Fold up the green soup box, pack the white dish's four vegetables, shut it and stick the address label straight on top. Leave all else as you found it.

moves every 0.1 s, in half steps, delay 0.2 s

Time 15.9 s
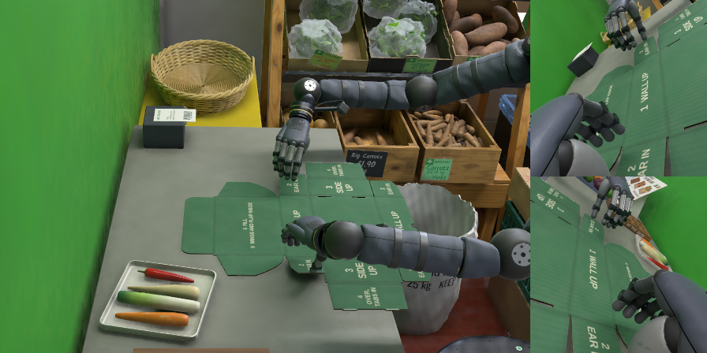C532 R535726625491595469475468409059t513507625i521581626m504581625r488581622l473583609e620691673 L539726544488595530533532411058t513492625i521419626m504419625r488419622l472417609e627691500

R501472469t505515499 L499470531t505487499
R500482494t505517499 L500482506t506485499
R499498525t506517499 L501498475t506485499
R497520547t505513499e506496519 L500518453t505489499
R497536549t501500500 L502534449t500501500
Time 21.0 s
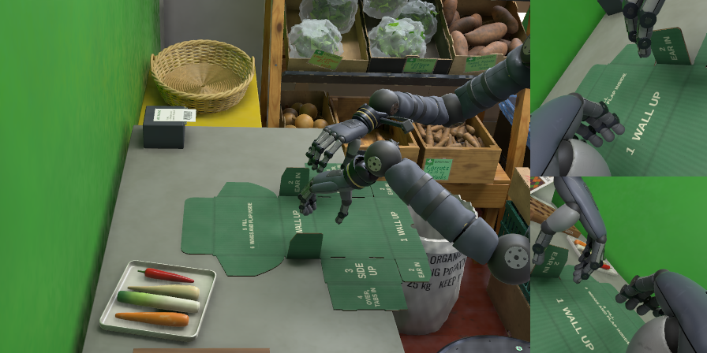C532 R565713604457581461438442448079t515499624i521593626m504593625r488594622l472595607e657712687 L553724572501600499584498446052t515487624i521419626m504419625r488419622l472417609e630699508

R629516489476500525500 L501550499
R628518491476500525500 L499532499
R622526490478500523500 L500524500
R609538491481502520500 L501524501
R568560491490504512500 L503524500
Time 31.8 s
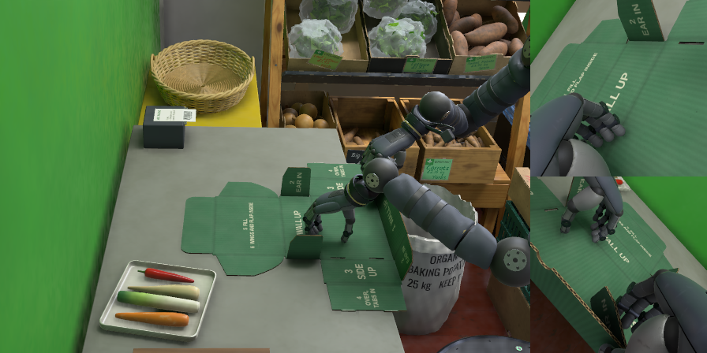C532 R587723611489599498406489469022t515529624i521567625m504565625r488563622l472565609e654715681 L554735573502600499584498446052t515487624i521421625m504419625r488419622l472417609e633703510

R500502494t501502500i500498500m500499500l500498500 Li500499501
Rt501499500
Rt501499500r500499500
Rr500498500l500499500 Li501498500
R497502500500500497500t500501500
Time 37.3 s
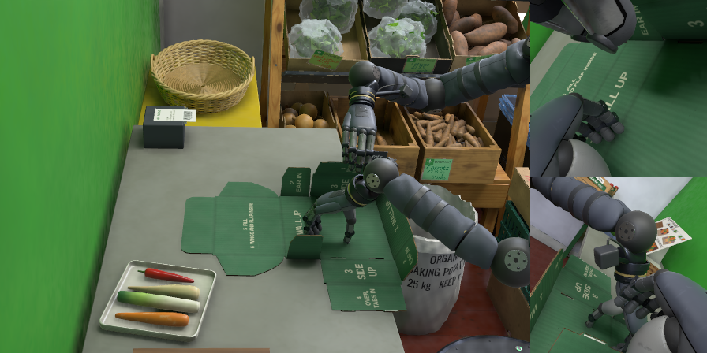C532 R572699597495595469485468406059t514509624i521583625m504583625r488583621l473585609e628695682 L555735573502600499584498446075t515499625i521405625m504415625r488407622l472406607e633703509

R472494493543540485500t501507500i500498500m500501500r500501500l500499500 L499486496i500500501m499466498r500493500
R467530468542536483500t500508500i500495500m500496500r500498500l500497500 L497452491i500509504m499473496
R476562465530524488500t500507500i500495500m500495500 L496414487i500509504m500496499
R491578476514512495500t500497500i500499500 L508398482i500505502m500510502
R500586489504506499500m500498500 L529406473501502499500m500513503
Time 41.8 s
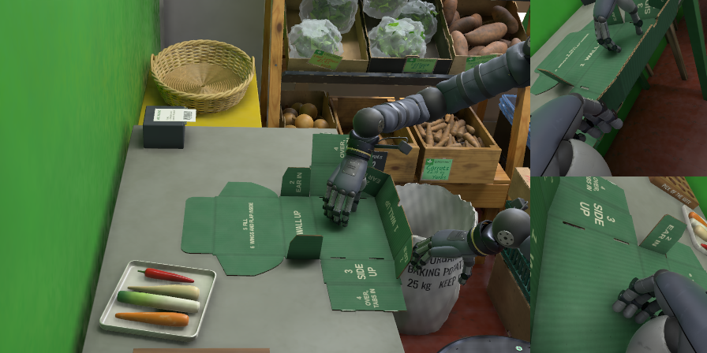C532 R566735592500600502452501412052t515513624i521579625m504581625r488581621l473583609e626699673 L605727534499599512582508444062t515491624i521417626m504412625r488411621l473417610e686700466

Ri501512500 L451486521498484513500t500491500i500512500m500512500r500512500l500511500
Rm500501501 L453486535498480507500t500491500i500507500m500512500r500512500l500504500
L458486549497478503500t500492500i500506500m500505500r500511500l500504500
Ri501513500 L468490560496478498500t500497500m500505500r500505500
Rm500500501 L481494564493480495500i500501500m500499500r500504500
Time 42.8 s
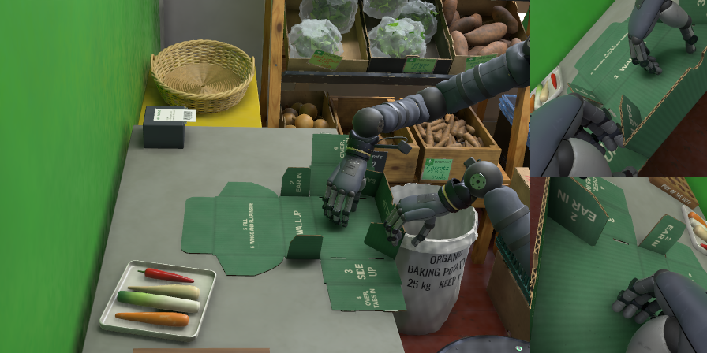C532 R566735592500600502452501412052t515513624i521580626m504581625r488581621l473583609e626699672 L592722555491600501596509473019t515470623i520438624m504434625r488433622l472431610e663717494

Ri500512499 L495506510500500500500t500507502i501493502m500498501
Rm500500501 L494506508t500507502i501493501
L494508505499500501500t500503500
Rm500500501 L495508507500500503500t500499500
R503526503i500506500 L497506508501500504500
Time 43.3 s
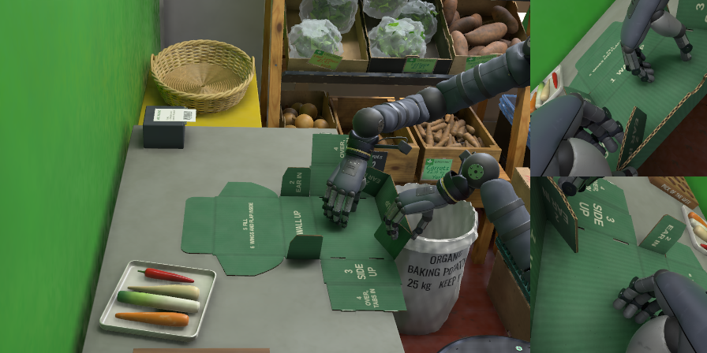C532 R566735592500600501452501412055t515513624i521585625m504580625r488581621l473583609e626699672 L592722558489599500596510475027t515474625i521432626m504434625r488433622l472431610e662718497

Ri500504500 L497506508501500504500i500501500
Ri500503501 L495506507501500504500
Ri500502501 L495504507501500504500i500502500
Ri500501501 L497504506501500504500
Ri500500501 L497506506500498503500i499502500
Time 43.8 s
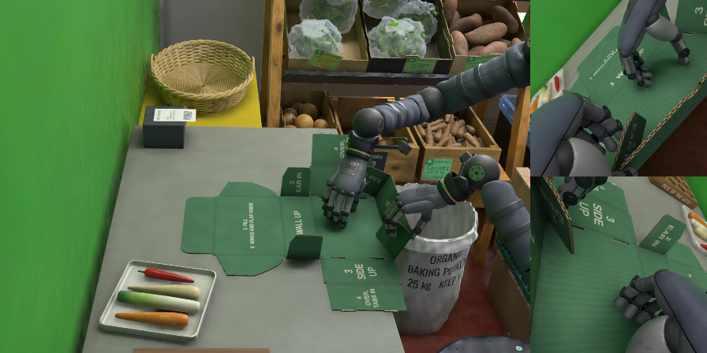C532 R566735592500600502452501412055t515513624i521586625m504580625r488581621l473583609e626699672 L592723560485599501596515476026t515474625i521432626m504434625r488433622l472431610e664719498

Ri500499500 L497506506500498503500t500499499
Ri500498500 L498506507
Ri500497500m501502501 L500504506
L498504504
Ri500496501
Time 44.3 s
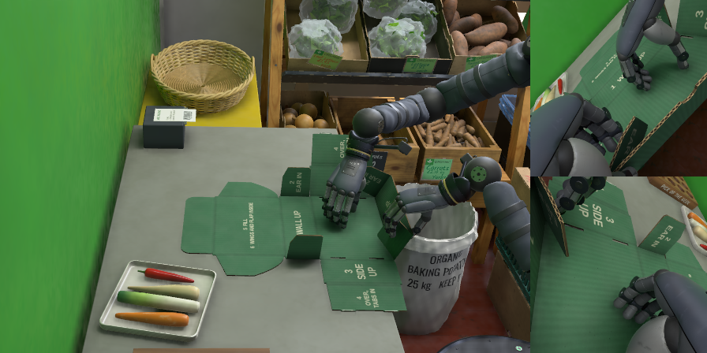C532 R566735592500600501452501413054t515513624i521585625m504579625r488581621l473583609e626700672 L592724562482598501596518477024t515473624i520434626m504434625r488433622l472431610e665720499

Ri500495501 Li501501499
Ri500494501m500503502 L497502500
Ri500494500m500504501
Ri500493500 Lt500501500i500499500r500502500l500502500
Ri500493500 Lt500496500i500502500m500501500r500505500l500506500
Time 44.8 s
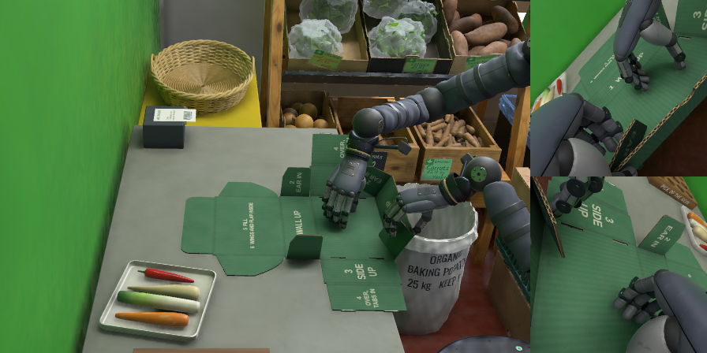C532 R566735592500600501451501413053t515513624i521584626m504579626r488581621l473583609e626700672 L592724562482598501596517477024t515473624i521434625m504434625r488433622l472431610e665720499

Ri500492500m500505501 Lt500497500i500501500
Ri500491500
Rm500505501 Lt500497500i500502500m500501500r500503500l500502500
Ri500490499m500506501 L499500501t500497499m500501500
Ri500489499 Ll500501500
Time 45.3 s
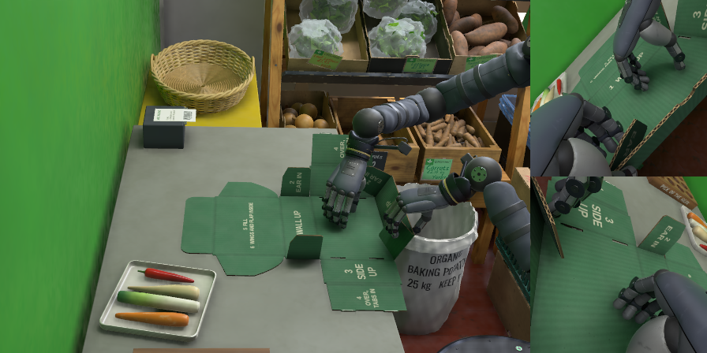C532 R566735592500600501451501413053t515513624i521584626m504579625r488581621l473583609e626700672 L592724562482598501596517477023t515472624i521434625m504435625r488438622l472436609e665720499

Li500503500m500501500r500501500l500502500
Ri500488499 L496502501t500499500i500502500
hold
Ri500488500m500507502
Rt500505500i500491500m500498501r500495500l500496500 L497500500500500497500t500499500i500501500
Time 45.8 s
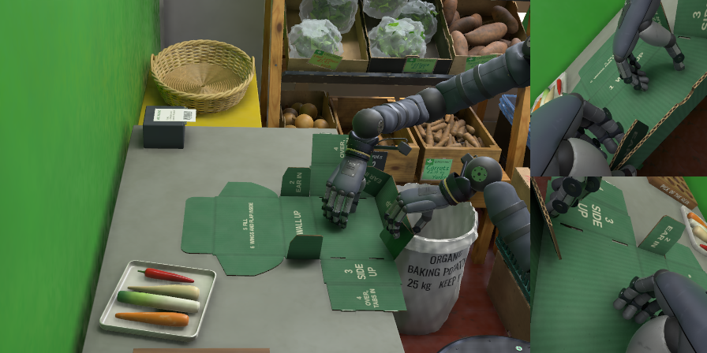C532 R566735591500600501451501413052t515513624i521582625m504579625r488581621l473583609e626700672 L592724563482598501596518477021t515472624i521435626m504436625r488440622l472439610e665720499

Ri500494501m500496501 L497498500i500500499
Ri500495500m500495500r500495500l500496500 L496498501t500501500i500499500m500499500r500499500l500498500
Rt500503500i500495500r500497500l500497500 L497496503500502500500t500502500i500497500m500497500r500497500l500497500
Ri500495500 L499488501t500504499i500496500m500495500r500495500l500495500
L499472496t500506500i500493500m500493500r500491500l500492500
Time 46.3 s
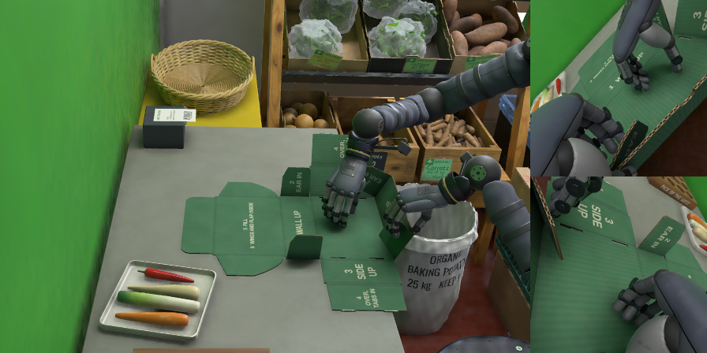C532 R566735591500600501452501413046t515518624i521581625m504577625r488575621l473578609e626700672 L592723563483599501596517476025t515474624i521433626m504434625r488439622l472437610e664720500

Rt500506499i500496500m500499500 L497454491t500516499i500484499m500486500r500481500l500484500
Rt501514497i500491499m500497499 L496438487t500525499i500475498m500480500r500476500l500475499
Rt501520495i500487499m500495499 L485436481509498497500t501528499i500474499m500475500r500472500l499477497
Rt501515496 L461450476524498494500t501523499i500479500m500475500r500474500l500481494
Rt499488503i500492501m500501501 L439472472537496490500m500482500r500482499l501486493
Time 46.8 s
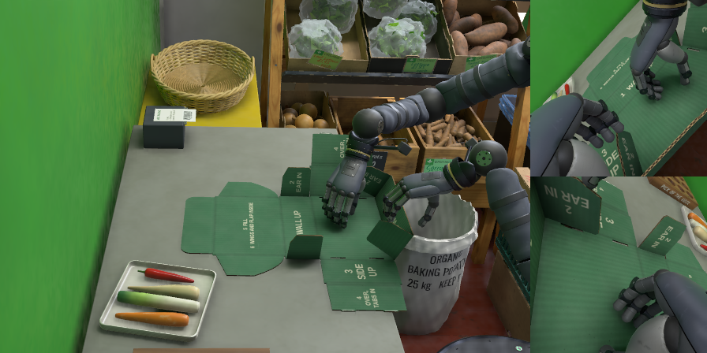C532 R566735591500600501452501413031t516531622i521581625m504573624r488575621l473577609e626700672 L591710560483599503596517477075t515499624i521407625m504412625r488412622l471410609e657717500

Rt499483504i501491501 L426496470544496489500r500491499
Ri501490500 L436508478539496492500i500499500
R504526510i501489499 L466508490521498497500t499501500i500498499
Ri500488499 L490504498l499496498
Rt500499500i500487499
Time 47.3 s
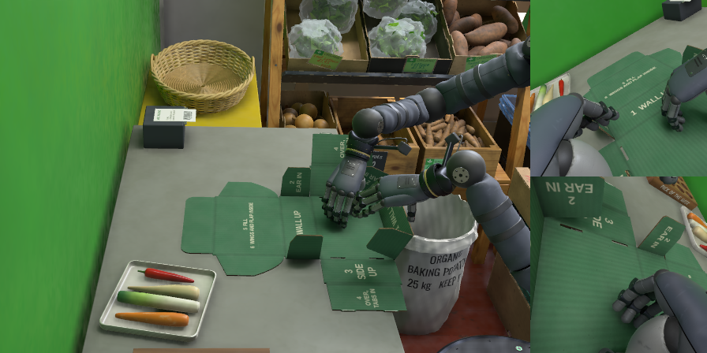C532 R566735591500600501451501413041t515521624i521580626m504574625r488575621l473577609e626700672 L577707555490594534598516484096t515512623i521395625m504394626r488394621l473399604e657717500

R499502501500500500500i500486499m500501500 L499500501500500500500
Ri500485499
hold
Ri500504501
Rt499499500i500508501
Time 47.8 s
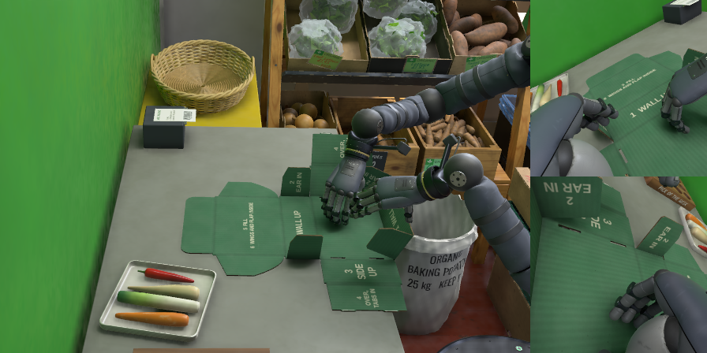C532 R565735591500600500451500413035t516520624i521566625m504574625r488575621l473577609e627700672 L577707555490593534598516484096t515513623i521394624m504394626r488394621l472396602e657717500

R500500500
R503486503503500497500i500506500 L473508492516498496500
R507466507507502496500i500505500 L440514479537496490500
R517434495506516497500i500502500 L422518472550494489500
R532406476499536501500 L420518470551494491500
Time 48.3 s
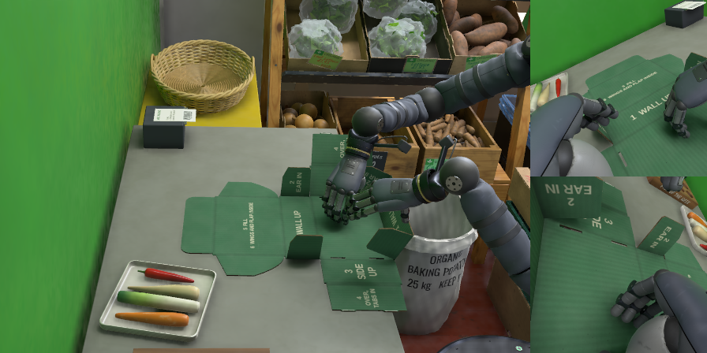C532 R567730592502600504450504414040t515519624i521575625m504574625r488575621l473577609e625698672 L569709553494586550598513489096t515513623i521394624m504394626r488394621l472396602e657717501

R552400468494552505500i500499500 L423520473551494491500
R569414471494560508500 L425518474551494491500
R586444483495564510500 L426518476550494489500
R599474495494566511500 L423522476550494489500
R586516502492562518500 L431528487547494489500e458480525
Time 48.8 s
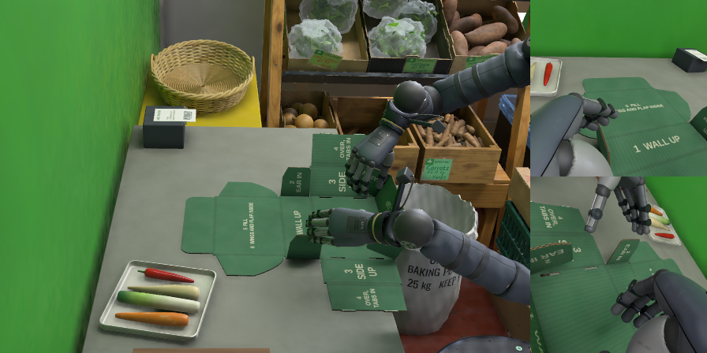C532 R584709586495600499413495450040t515519624i521574625m504574625r488575621l473577609e624699668 L548713547498554584600506498096t515513623i521394624m504394625r488394621l472396602e650716507

R559554502491554525500 L443534504541494492500e464480514
R527578500491540525500 L465540521526496495500e481488504
R499586499494526517500 L490542534e500502503
R482582501497516508500 L503536538501498499500e510508502
R477572499500510503500 L506532536e510508505
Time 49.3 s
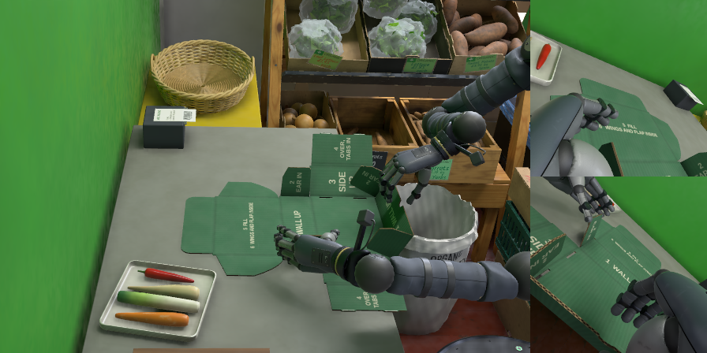C532 R593723586476597497404476486040t515519624i521574625m504574625r488575621l473577609e636711666 L538720551498531595600500502096t515513623i521394624m504394625r488394621l472396602e642712510

R483548499 L503522521
R493520498 L503510509
hold
hold
hold
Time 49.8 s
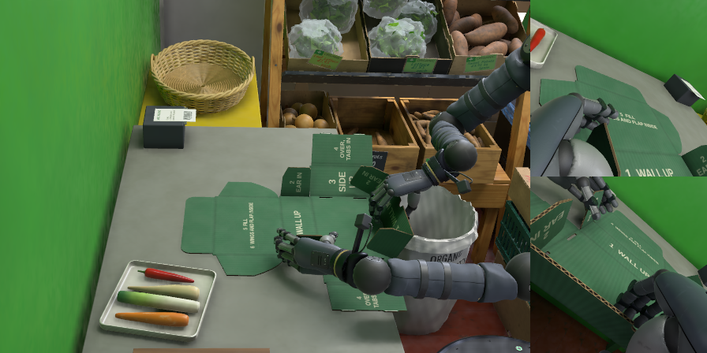C532 R589733585475597498404475491040t515519624i521574625m504574625r488575621l473577609e640713666 L539725556498531595600500502096t515513623i521394624m504394625r488394621l472396602e643713511

hold
hold
R503498500 L503498500
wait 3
Rt500501500i500499500m500499500r500499500l500499500 L513500499
R499500499t500505500i500495500m500495500r500495500l500496500 L523500498
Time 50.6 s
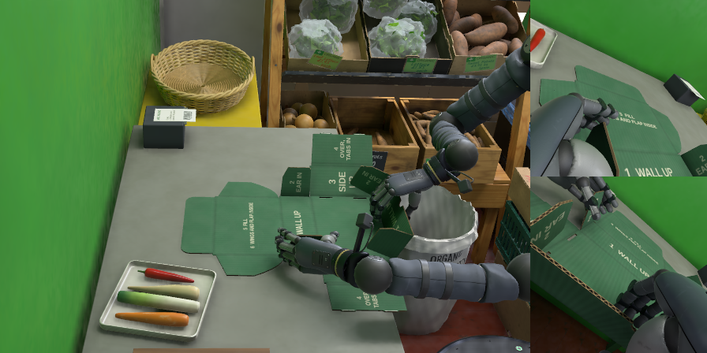C532 R590733585475597498404475491040t515519624i521574625m504574625r488575621l473577609e640714666 L539725556498531595600500502096t515513623i521394624m504394625r488394621l472396602e644713511

L517500498
Rt500504500i500495500m500495500r500495500l500496500 L506500500
Rt500504500i500495500m500495500r500495500l500496500
Rm500495500r500495500l500496500
Rt500504500i500495500m500495500r500495500l500495500
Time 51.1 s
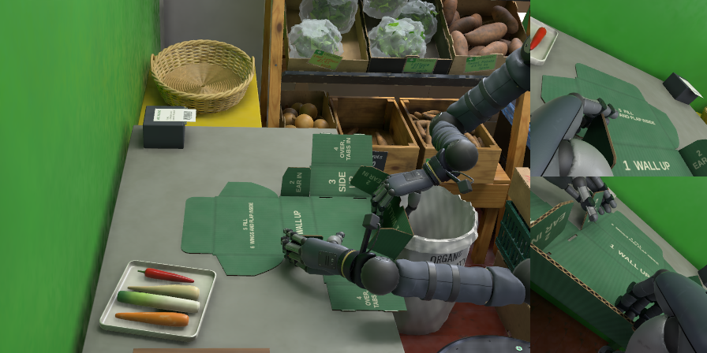C532 R589733585475597498404475491028t515525624i521568625m504568625r488568622l473572609e640714666 L542725555498531595600500503096t515513623i521394624m504394625r488393621l472396602e647715510

Rt500504500i500495500m500495500r500495500l500495500
Rt500504500i500495500m500495500r500495500l500495500
Rt500504500i500495500m500495500r500495500l500495500
Rt500504500i500495500m500495500r500495500l500494500
Rt499504500i500495500m500495500r500495500l500494500
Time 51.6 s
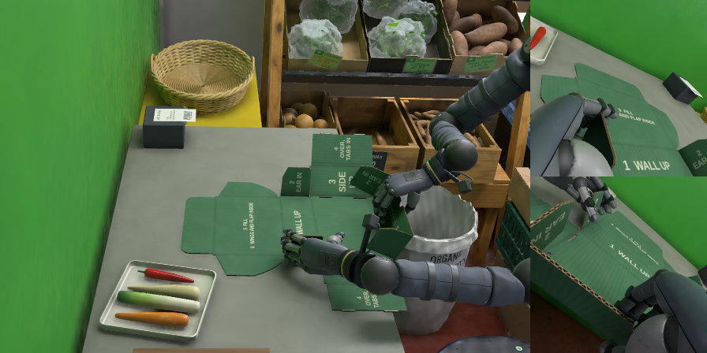C532 R589733585475597498404475491015t516530624i521560625m504560625r488560622l472564609e640714666 L542725555498531595600500502096t515513623i521394624m504394625r488393621l472396602e647715510

Rt499504500i500495500m500495500r500495500l500494500
Rt500505500i500495500m500495500r500495500l500494500
Rt500505500i500495500m500495500r500495500l500494500
Rt500505500i500499500 Lt500495502i500510502m500505500r500506500l500503502
Rt500501499i500498499m500499499r500497500l500496500 L503496500t500488502i500517502m500511500r500513500l500509505
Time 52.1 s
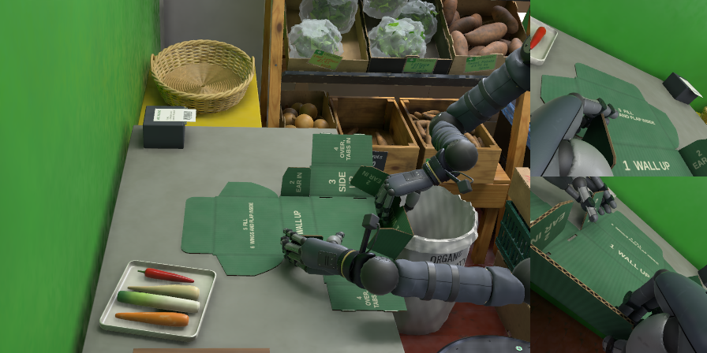C532 R589733585475597498404475491001t515537625i521553626m504552626r488552622l472554610e640714666 L542725555498531595600500502096t515513623i521395624m504394625r488394621l472396602e647715510

Rt501509497i499494498m500498498r500496500l500496500 L506492500t500489501i500515501m500511500r500512500
Rt502517493i499490496m500496497r500496500 L508488500t500488500i500510500m500512500r500497500l501509504
Rt503523491i499489496m500495498r500497498 L508482500t500490500i500503500m500510500l501508503
Rt503522491r501496498 L515474502t500495500i500502500m500505500l501503501
L523470501i500500499m500499500r500501500l500505501
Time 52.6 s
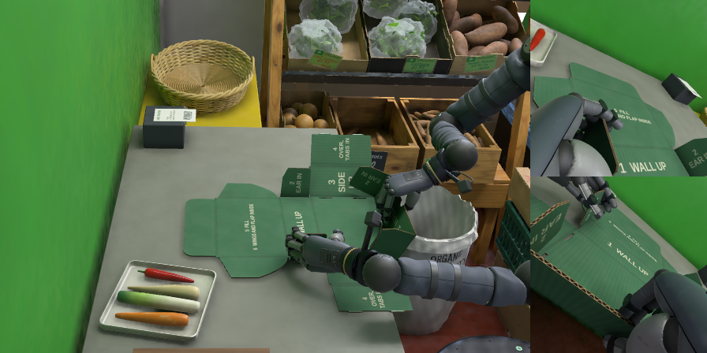C532 R589733585475597498404475491000t515538624i521551625m504551625r487549622l472549610e640714666 L544721555498531595600500502068t515495625i521413626m504411625r488397621l472408608e648716509

R499498501500500497500 L528468501t500495500i500503500m500500499r500502500l500506501
R497496500500500492500 L533470500503500500500t500488500i500506500m500502500r500503501
R493496498502500485500 L535476500508500500500t501485499i500507500m500504499r500504501
R490496498502502479500i500492496l501498499 L538482500513500499500t500503500i500498500m500503500r500515500l500498500
R487496498502502473500 L542488502514502501500r500518500l501498500
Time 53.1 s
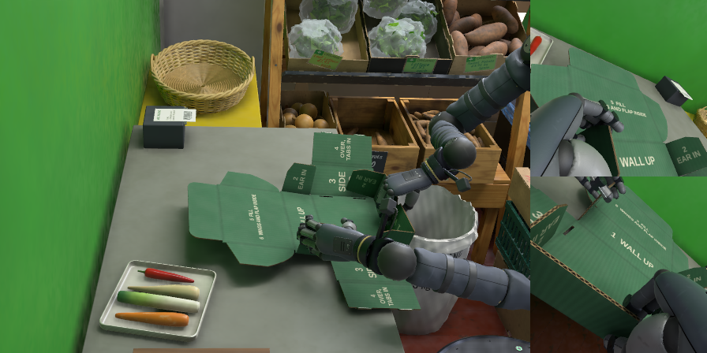C532 R589733586484599499402484490000t514537624i521550625m504550625r487550622l472550610e638713665 L551713555497528596600501503052t516483624i521419625m504412625r488396621l471410608e654718505

R485494498501502469500i499494497m501497498 L544494503514502501500m500502501r499519500
R483492497503500468500i499495498m501498499l500499500 L541502506514502498500m500500501r499519500l503504501
R485494498503500468500e468484475 L539506507513502496500r498519500
R486496497501502472500m500498499r501495497e473484476 L537510507511502498500r498519500l504505502
R489498497502502476500l501499499 L531512507510502499500r498518499l504505501
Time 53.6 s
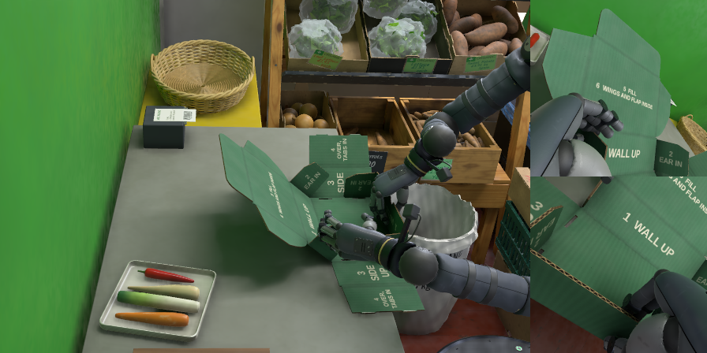C532 R588733586513599501401513490000t514536624i521549624m505550625r488550622l472549610e632710659 L562711555496518598600501504064t515493625i521414626m504413626r489408621l471409609e664722506

R489498497502500485500 L522516507509504497500r498518499l504505501
R489498497500500489500t504523491r501496498 L515516505l504505501
Lr497510499l503500500
Rt504523491 L503512506r497506499l502497499
Lr496505499l501496499
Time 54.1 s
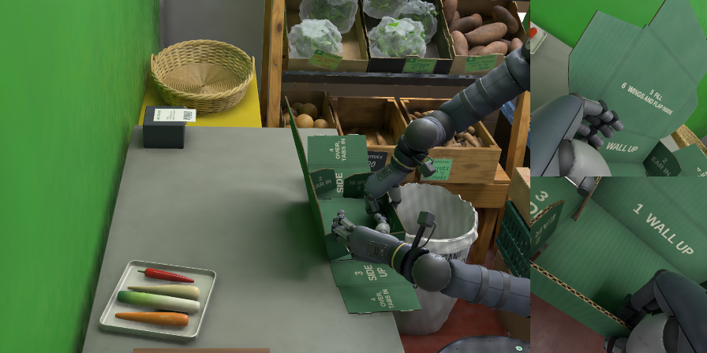C532 R587733585524597502403524490000t515537624i521550625m504551625r488550622l473548609e629709656 L566712555497514599600502503064t515493625i521414626m504413626r489422621l474416611e670724507

Ri499493497 L500510503r496503500l501496499
Lr496502500l501496499
Lr496501500l501496498
R499500499501500501500 L501512501501498499500r496500500l501495498
R500500500501500507500 L510516499503490506500r496498500
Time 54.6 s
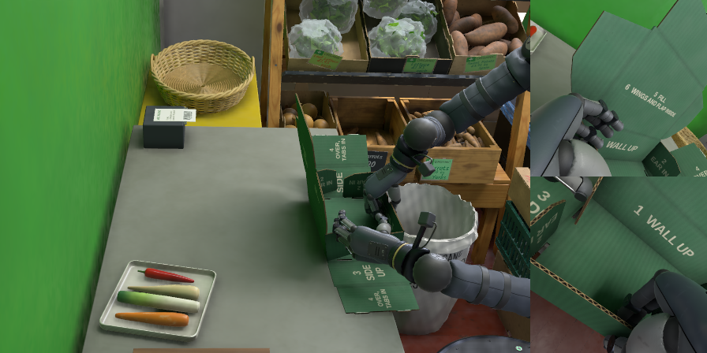C532 R587732585524597502403524490000t515537624i520550625m504551625r488550622l472548609e629709656 L566712555497514599600502503064t515493625i521414626m504413626r488421621l473414610e670724507

R500498500498502510500 L518520499501488513500r496497500l501495498
R501498499 L520524501501492516500r496496500l501495498
L514524501499498517500r496495500l501495498
L507524499498500518500r496496500l500495498e513502502
L501524499498500518500r496496500l499495498e507500493
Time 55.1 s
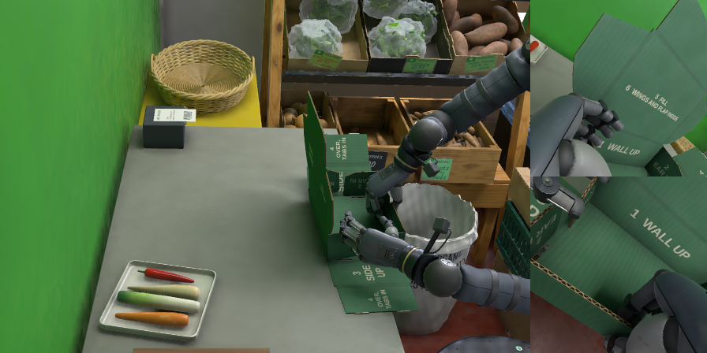C532 R587732585519598501402519491000t515537624i520550625m504551625r488550622l472548609e630709657 L570714556489512599598518509064t515493625i521414626m504413626r487415621l474412609e677727512

L500526497498500515500l500499499e504500499
L499524499498500513500l500498498e503500503
Rt504522491r501495497 L496522498500498508500r496499500l499497498
L496520498500498503500l498496498e501500499
L497520500500500500500r496500500l498495498e502500493
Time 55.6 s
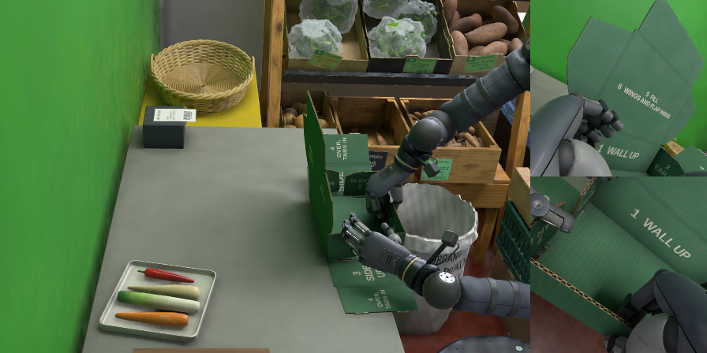C532 R587732585519598501402519491000t515537624i520551625m504551625r488550622l472548609e630709657 L571716555486511598594533509063t517492625i521414626m504413626r487411621l474411609e678727512

R497500500 Lt497501499m500500499r496502500l497495497
Lt495502499l496494497
Lt495504499r496504501l496493497
R500500500500498503500t502513495i500496498m500498499r500497498 L497518497t496498500i500504500m500505500r499506500l499502499
R503500500500490508500t500502500i500499500m500499500r500499500 L499516496t497497500r500506500l501505501
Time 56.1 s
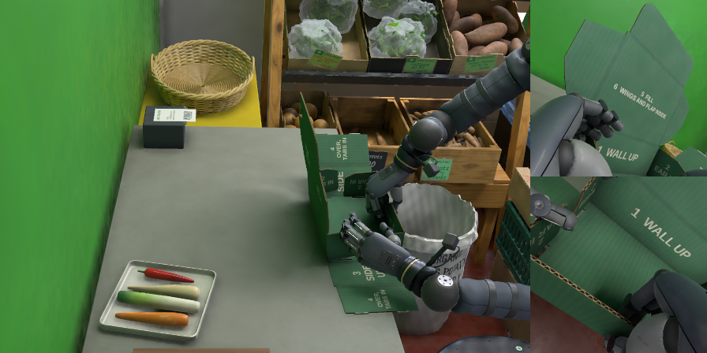C532 R587732585519598501402519491000t515538624i520551625m504551625r488550622l472548609e630709657 L571716555487511598593535509061t518490624i521414626m504414625r487410621l472408608e678727511

R506500500498488513500t500499500i500501500m500501500r500501500l500501500 L502516496i500505500m500505500l501507501
R508500500498492518500t500497500i500502500m500503500r500503500l500503500 Lt497495500i500502500m500501500r499507500l501507501
R507498502496498520500t500496500i500503500m500504500r500504500l499504500 L501512499t498488499i500505500m500502500
R504492502497500517500t500494500i500509500m500508500r500508500l499508500 Lt498486498i500506499m500503499
R503478500498500513500t500487500i500516499m500512499r500518500l499521501 L499510499t499493499m500503500
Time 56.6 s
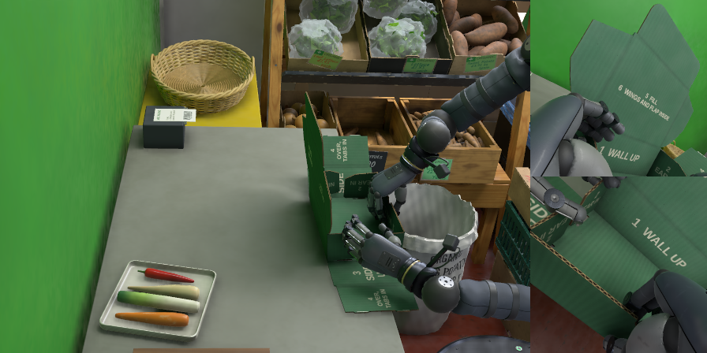C532 R588732585504600500401504484006t515534624i521555626m504555625r488554622l472552609e633710662 L572717555487511598594534509045t517480624i521421626m504419625r490415621l472415609e678727511

R501452499t500480500i500521500m500522500r500520500l500526501 Lt499501500i500501500m500501500
R501426501500498503500t500477500i500524500m500524500r500522500l501524501 Lt499506501i500498501
R501410507499492501500t500485500i500516500m500518500l500515500 Lt499507501
R501414518496480504500m500509500r500511500l501508500e474468522 Lt498507500i500498500m500499500
R499442537491462514500l501505499e503472577 Lt498507500
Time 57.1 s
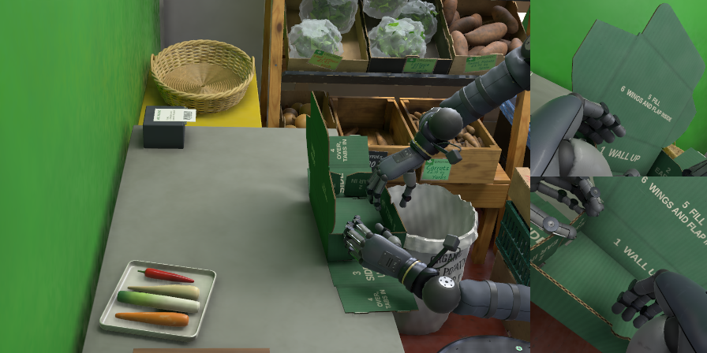C532 R589714586498600498402498479060t515509625i521584625m504584625r488581622l472583610e629707661 L571717555487511598594534509042t518478624i521422626m504421625r490416621l472416609e678727511

R498468554488446519500l501504499
R501480559485440519500 Lt497506501i500499500
R499480561485440519500 Li500499500m500499500
R497478568484440521500
R496476580482444519500 Lt497504500
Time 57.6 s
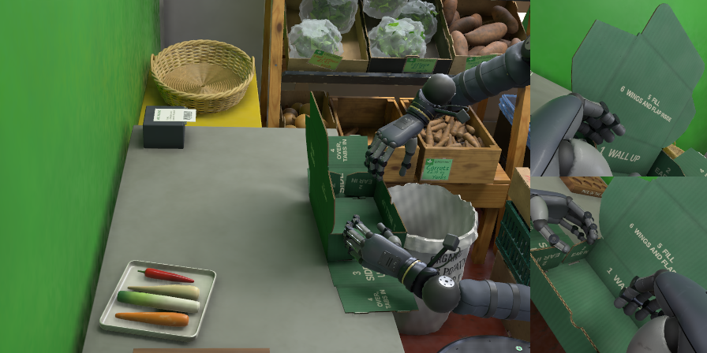C532 R588705600485597483426478436062t515508624i521585625m504585625r488586622l473588609e638698689 L571717555487511598594534509047t518482625i521421625m504420625r490416621l472416609e678727511

R492474595483452513500
R488474604483460511500e579438577 Lt497504500
R484474613481464509500e576478544
R484476615481466509500e560496524
R474484616478470512500e539510507 Li500499500
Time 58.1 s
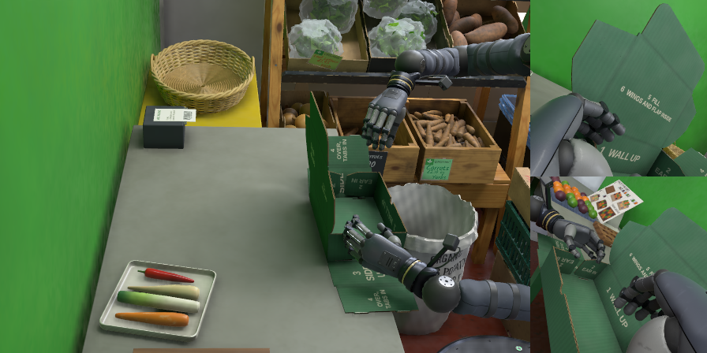C532 R587698626484591462461459418062t515508624i521585625m504585625r488586622l473588609e659682713 L571717555487511598594534509047t518482625i521420625m504420625r490416621l472416609e678727511

R459500612474476513500
R444526596471488510500
R432546577470500509500
R425558564470506509500
R426562555470508509500
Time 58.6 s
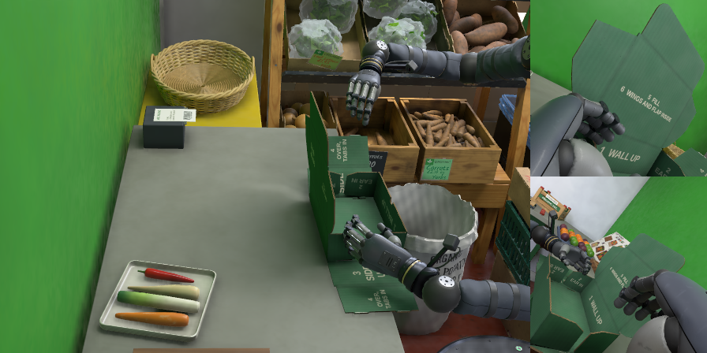C532 R573701651480576438478435428062t515508624i521585625m504585625r488586622l473588609e663692709 L571717555487511598594534509047t518482625i521420625m504420625r490416621l472416609e678727511

R438570533473508506500
R454580507480508505500
R471578486486508505500e480534455
R483568475490508504500e491528464
R492540459e504524475
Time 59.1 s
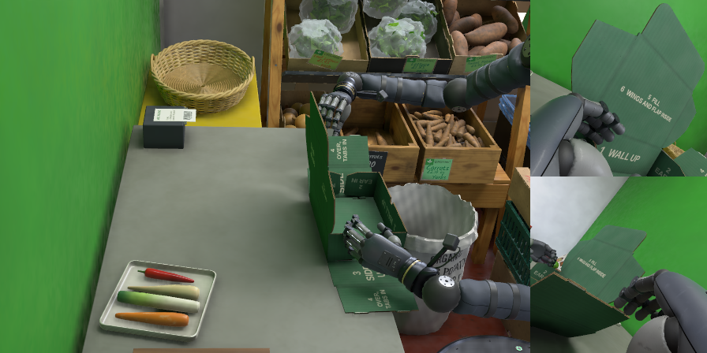C532 R561717656471560426478420444062t515508624i521585625m504585625r488586622l473588609e653704695 L571717555487511598594534509048t518482625i521420625m504420625r490416621l472416609e678727511

R501510439499502499500
R507480422
R509460413
R503458415500488500500
R497474423501474501500
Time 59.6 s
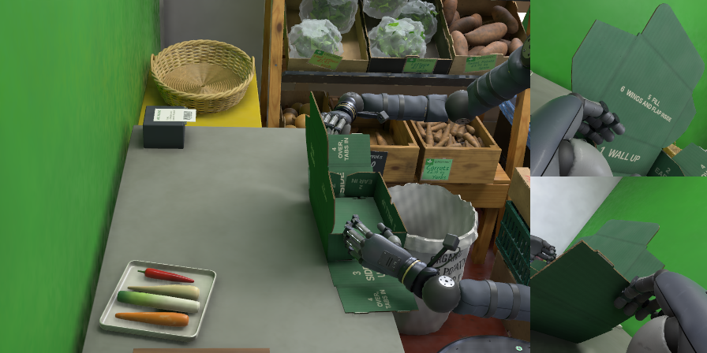C532 R561716637470559425478419446062t515508624i521585625m504585625r488586622l473588609e656709690 L571716555487511598594534509047t518482625i521420625m504420625r490416621l472416609e678727511

R490490427499466517500i501501500e434490461
R487502427500462535500
R487506436506466541500 Lt497504500
R489508447513476537500
R495508456528486534500
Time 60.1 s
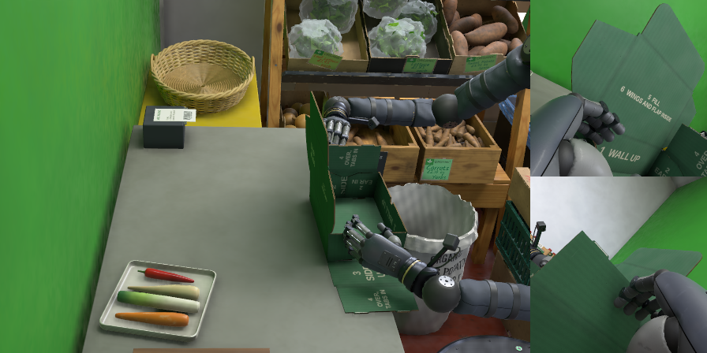C532 R559714619480555419511419442062t515508624i521585625m504585625r488586622l473588609e640707679 L571717555487511598594534509048t518482625i521420625m504420625r489416621l472417609e678727511

R499506460544492533500
R501506469547500530500i500502501
R504510475537506525500
R502508485522506518500
L500512500
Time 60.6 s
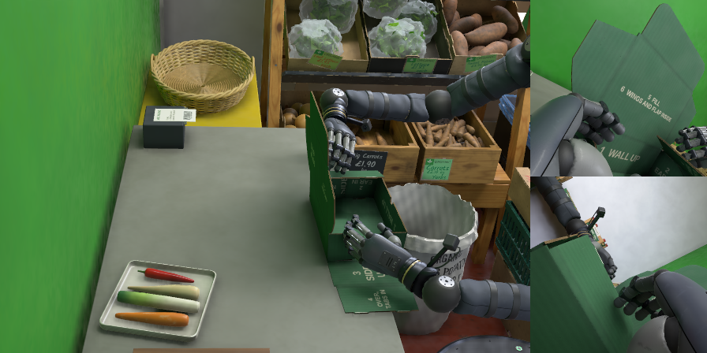C532 R558717610464573441534452419063t515508624i521586626m504585625r488586622l473588609e637704680 L571716555487511598594534509048t518482625i521420625m504420625r489416621l472416609e678727511

hold
hold
R497528491534520501500t500502500i500501499m500497500r500498500l500497500
R498550486565536505500t500505500i500498499m500495500r500495500l500495500
R499538490551528508500m500495500l500495500
